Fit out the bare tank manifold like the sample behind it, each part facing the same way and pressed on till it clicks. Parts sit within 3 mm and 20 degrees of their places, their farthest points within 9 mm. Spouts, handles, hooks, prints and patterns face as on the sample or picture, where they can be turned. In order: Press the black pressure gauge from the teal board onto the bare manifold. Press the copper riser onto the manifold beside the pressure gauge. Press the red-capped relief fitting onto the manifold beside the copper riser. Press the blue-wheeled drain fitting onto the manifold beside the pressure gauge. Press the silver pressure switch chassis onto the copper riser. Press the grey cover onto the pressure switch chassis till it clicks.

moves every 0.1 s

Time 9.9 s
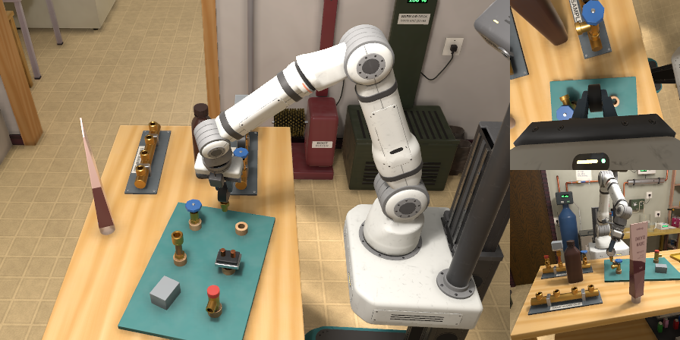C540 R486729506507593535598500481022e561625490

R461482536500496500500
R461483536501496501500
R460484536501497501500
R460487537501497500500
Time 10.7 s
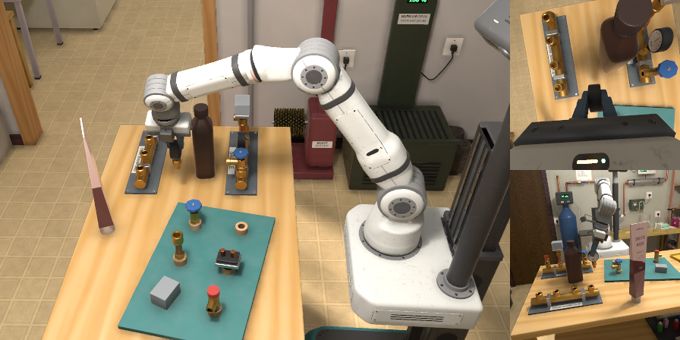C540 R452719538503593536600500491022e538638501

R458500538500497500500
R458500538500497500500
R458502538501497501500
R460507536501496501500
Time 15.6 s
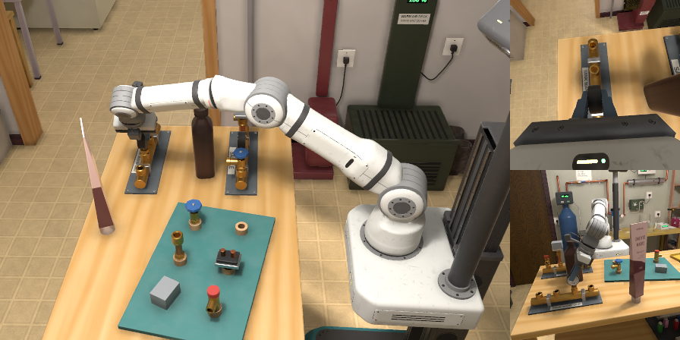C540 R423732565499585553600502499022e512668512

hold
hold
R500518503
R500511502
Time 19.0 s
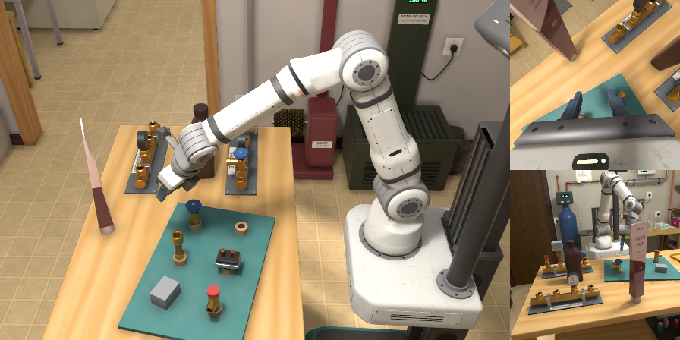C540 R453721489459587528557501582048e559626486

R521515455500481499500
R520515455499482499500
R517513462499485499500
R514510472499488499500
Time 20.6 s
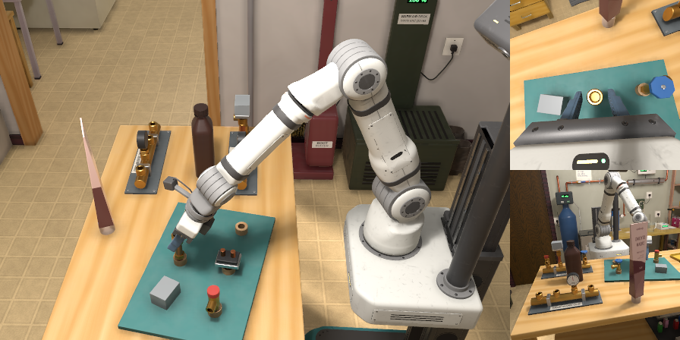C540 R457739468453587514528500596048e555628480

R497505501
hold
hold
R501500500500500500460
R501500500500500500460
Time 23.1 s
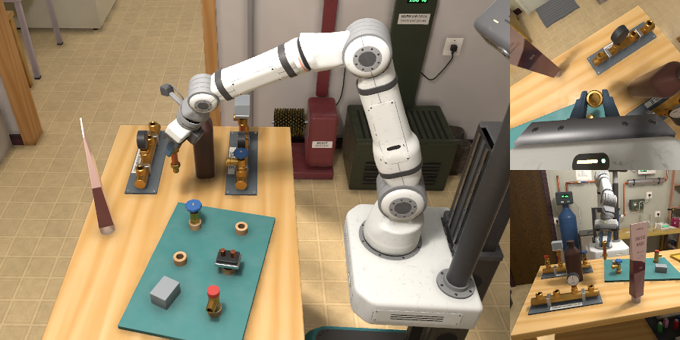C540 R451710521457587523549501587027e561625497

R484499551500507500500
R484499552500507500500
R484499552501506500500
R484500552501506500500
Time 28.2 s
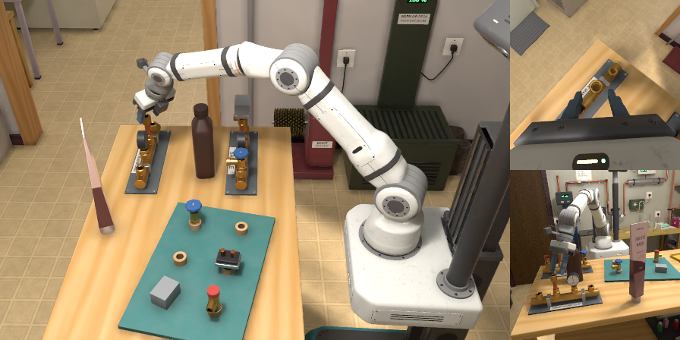C540 R426722578465587534571501571048e530649521

R520488455500491500500
R521493449500489500500
R521493449500489500500
R521495450500489499500
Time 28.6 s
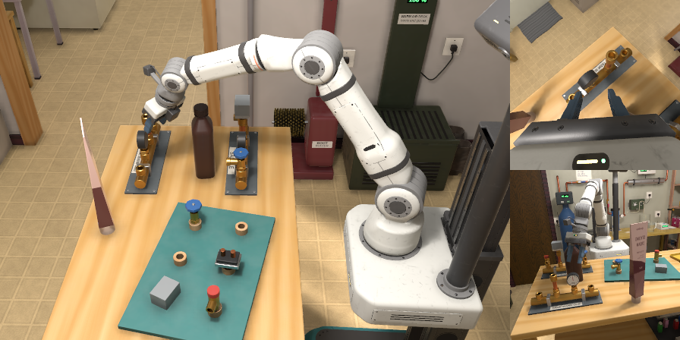C540 R435718558460587529559500580048e542637511

R521497449499489499500
R521500449499489500500
R521501449500489500500
R521503449500489500500
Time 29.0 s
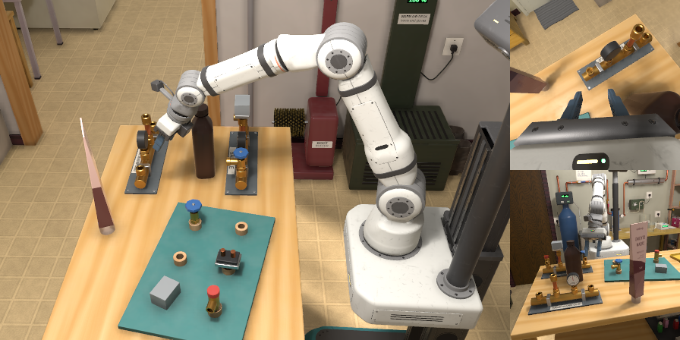C540 R443717536456587522546500589048e553629502

R521505449499489499500
R521507450499489499500
R521508450500489500500
R521508449500489500500
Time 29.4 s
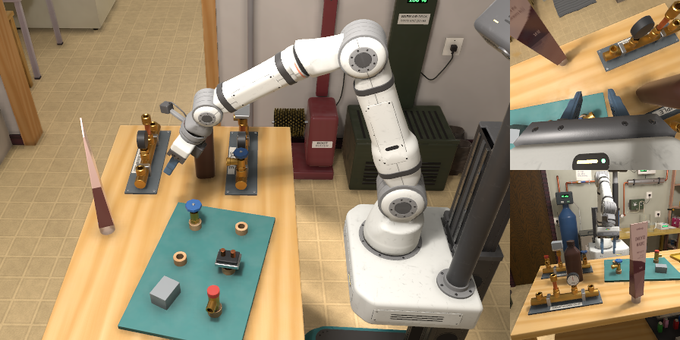C540 R451719517454587516533500595048e562625496

R521507449500489500500
R521507449499489500500
R521507449499489500500
R521508450500489499500
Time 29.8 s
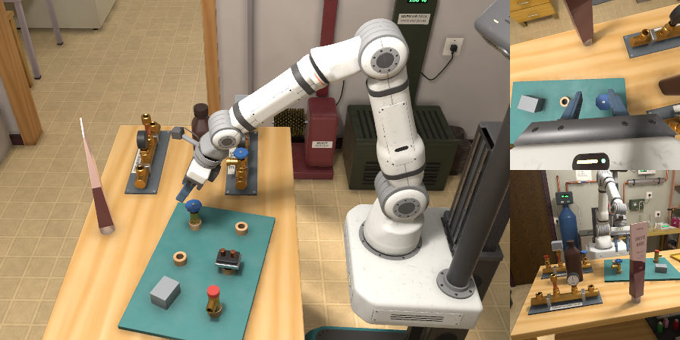C540 R461723492451587507515500599048e569622491

R521508450500489499500
R521508449499489500500
R521507449499489500500
R522507449500489500500
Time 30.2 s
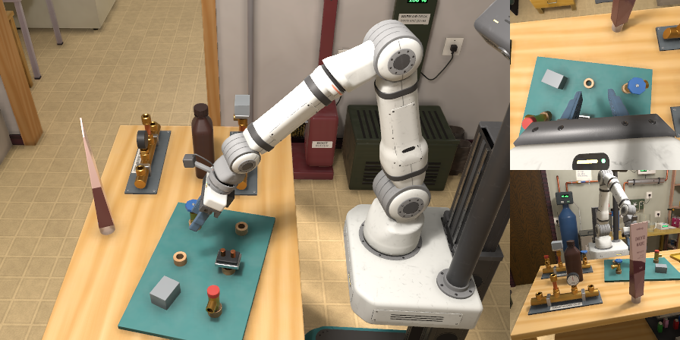C540 R470726470451587499499500600048e574621487

R522508449500489500500
R521507449499489500500
R521507449499489499500
R521507450500489499500
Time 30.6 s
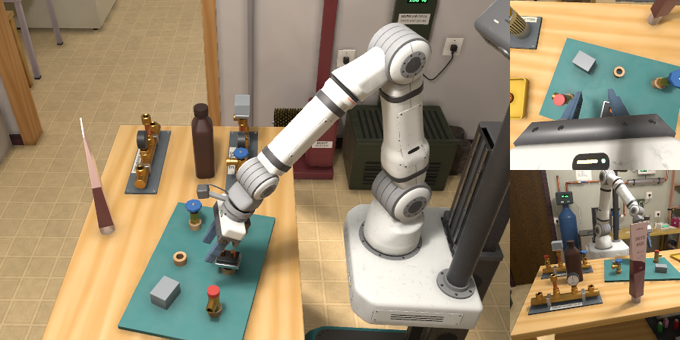C540 R478729451451587493485500599048e576621483

R520507453500489500500
R516506463499492500500
R511504475499495500500
R505502487499497500500
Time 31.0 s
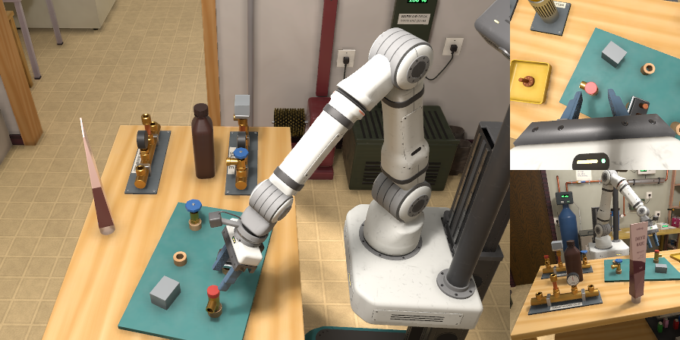C540 R486732432453587486471500596048e575621479

hold
hold
hold
hold
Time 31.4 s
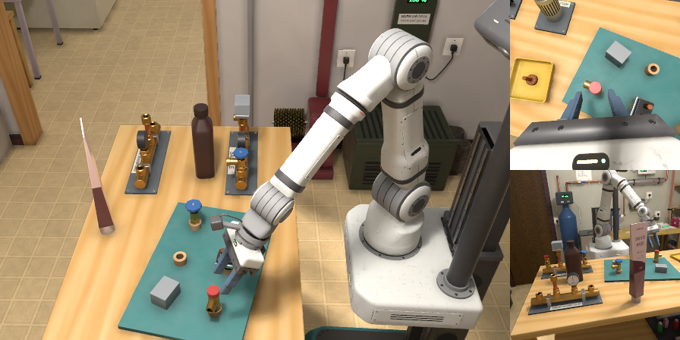C540 R486732431453587485470501595048e575621478

hold
hold
R499500501
hold
R500500500
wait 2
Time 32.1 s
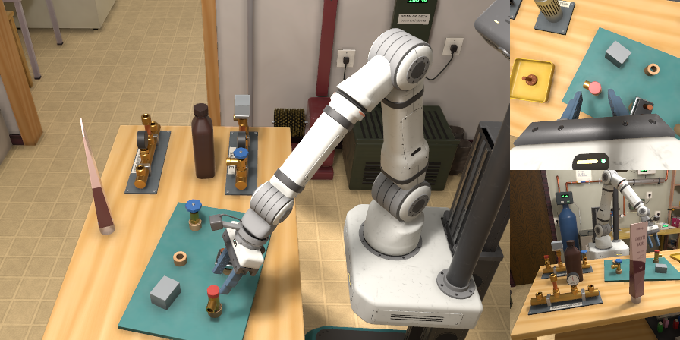C540 R486732431453587485470501595048e575622478

R496508499
R491516497
R489520496
R490517496
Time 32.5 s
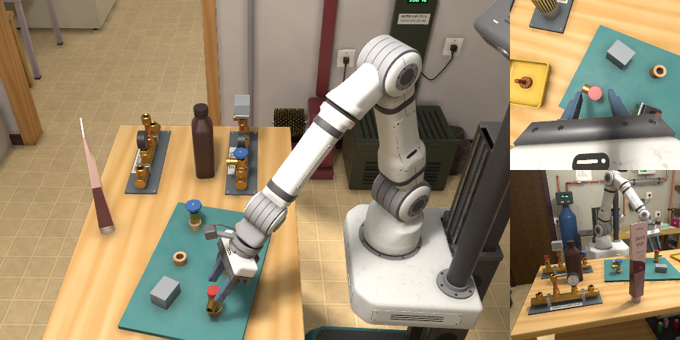C540 R483738430453587485470500595048e570623475

R494510498500500500500
hold
hold
R501499500500500500460
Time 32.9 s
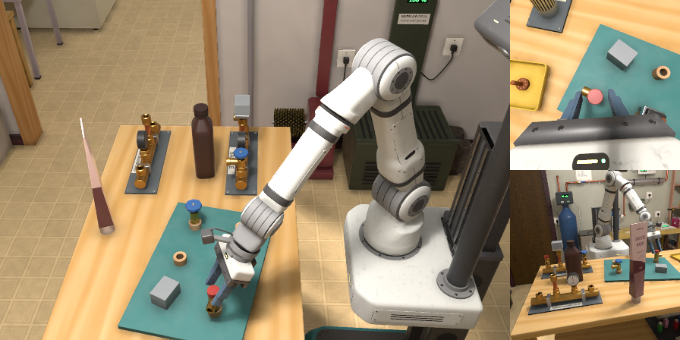C540 R482740430453587485470500595048e567624474

R501500500500500500460
R500500500500500500460
R500499500500500500463
hold
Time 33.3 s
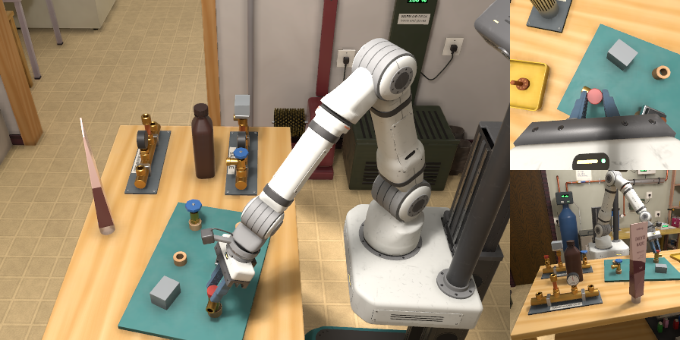C540 R482740430454587485470500595027e567624474

hold
R500498500
R500490501
R500480503
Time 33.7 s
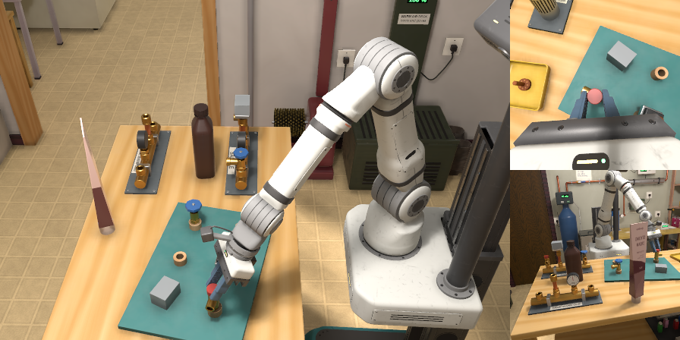C540 R482737430453587485470500595027e568624474

R498473513500503500500
R494470526500506500500
R490473539500508500500
R488478549501510500500
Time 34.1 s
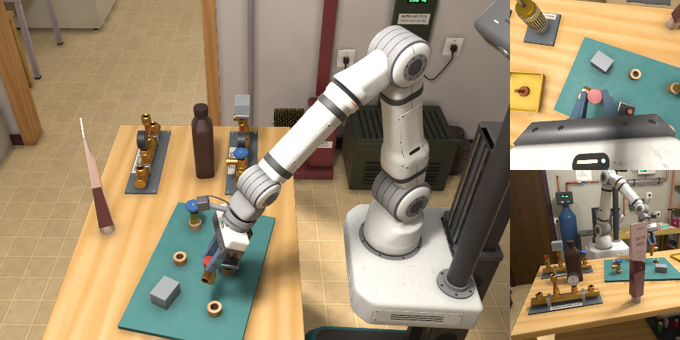C540 R479726443452587489479501598027e575621481

R487481554501512500500
R487482554500512500500
R488482554500512500500
R488482555501512501500
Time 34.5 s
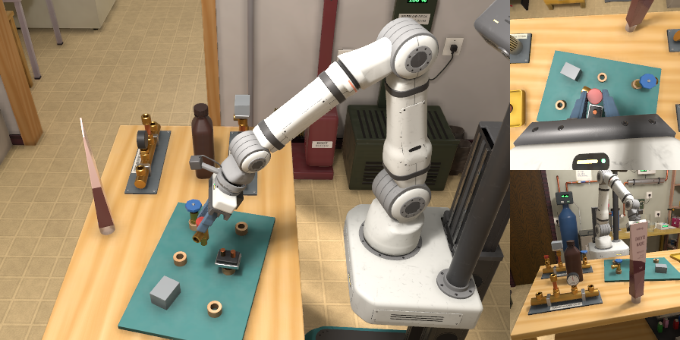C540 R474718466451587497496501600027e580620487

R488482555501512500500
R487481554501512500500
R487481554500512500500
R487482555500512500500
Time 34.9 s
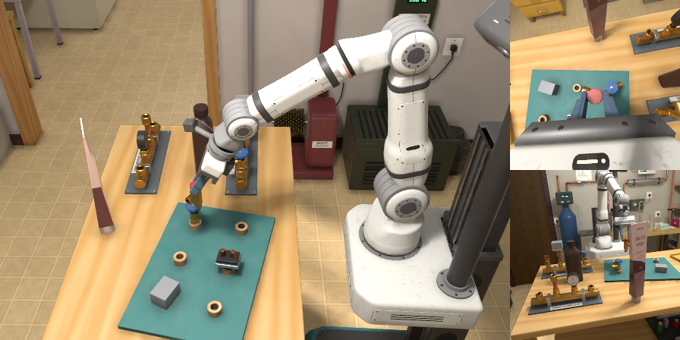C540 R469710489452588506513501599027e582619490

R487483555501512500500
R486485555501512500500
R485488555501512501500
R484491555501512501500
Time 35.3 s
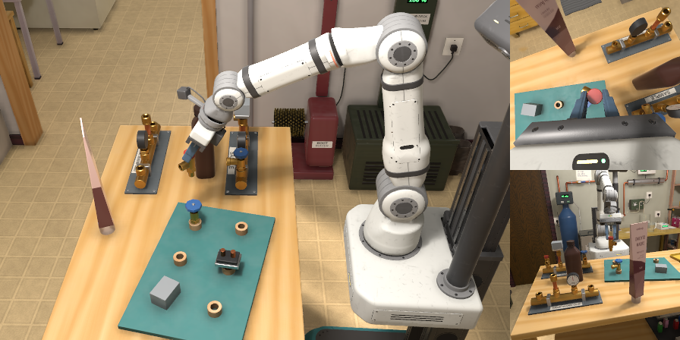C540 R463705512453587514530500595027e578620493

R483494555501512500500
R482496555500512500500
R481498556500512500500
R481499556501512500500
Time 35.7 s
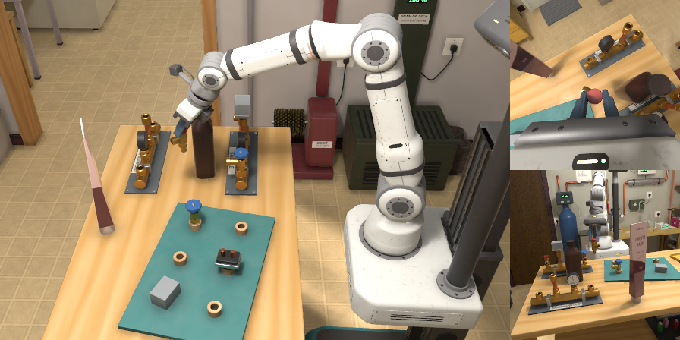C540 R456703533456588521544501590027e568623499

R480500555501512500500
R480500554501512500500
R481500555500512501500
R481500555500512501500
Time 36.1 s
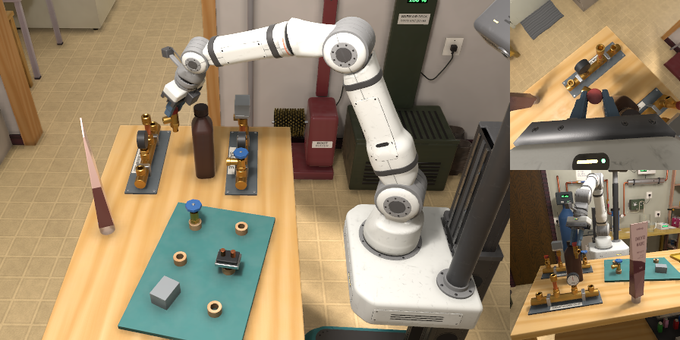C540 R447703560461588529561501579027e556628507

R481500554501512500500
R481501553501512500500
R479505552501512500500
R477510550501512501500
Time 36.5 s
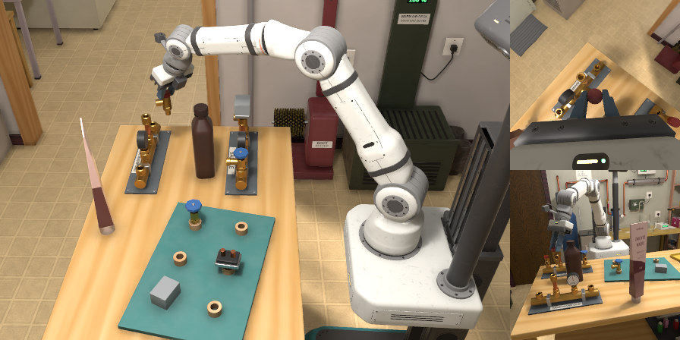C540 R439705582468588536574500567027e542638518

R473520544500512501500
R471528538500512500500
R470534532501512500500
R472535527501511501500
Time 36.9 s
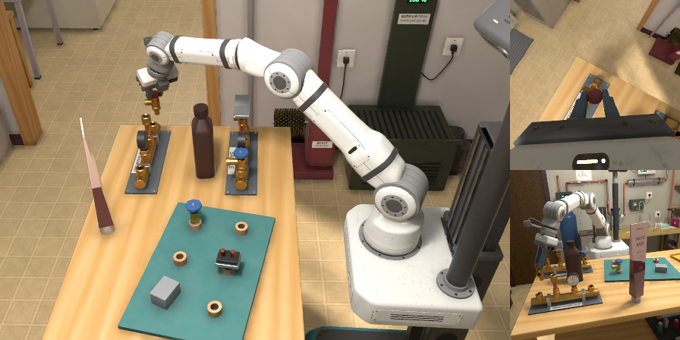C540 R427718598475588541585500553027e526658529

R480530517501507501500
R490523509
R497512502500501500500
hold
